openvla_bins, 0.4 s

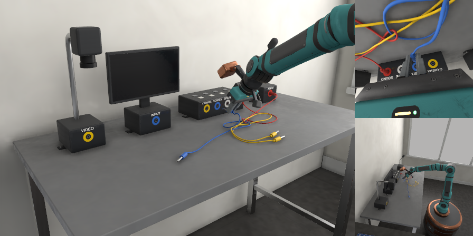R 216 -35 1285, -35 61 71, -80 20 -56, 12. Camera 1235, -1 -95 -32

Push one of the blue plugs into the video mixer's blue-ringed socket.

121 122 142 128 128 128 1
